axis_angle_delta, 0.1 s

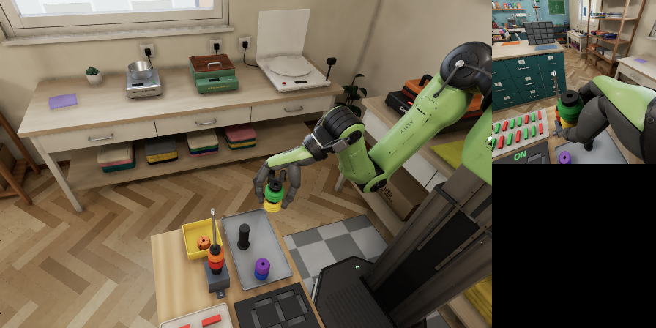R 541 -161 320, 36 41 -84, 76 -65 0, 35, tips 15 21 124, 24 72 126, 6 72 125, -10 42 56. Base. Camera 772 172 815, -31 -65 -69, -92 38 5

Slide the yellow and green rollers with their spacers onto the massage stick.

position: 3.2 -0.1 4.3; rotation: 0.01 0.53 0.85 0.1; gripper: 2.1; thumb: 0.1 1.3 -0.3; index: -0.1 -0.8 -0.2; middle: 0.0 -0.7 -0.2; ring: 0.0 -0.1 0.1
base: 0.0 0.0 0.0
